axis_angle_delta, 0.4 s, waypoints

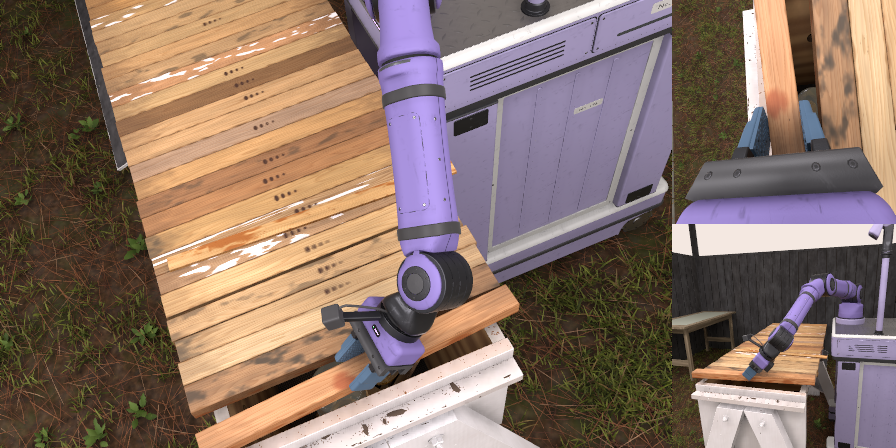R 652 726 348, 68 5 -73, 7 -100 0, 37. Camera 700 1131 1281, -9 -57 -82, -93 35 -14

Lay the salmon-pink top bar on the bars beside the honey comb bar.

position: -0.5 -6.4 3.9; rotation: -0.76 0.64 -0.06 0.2; gripper: 0.0
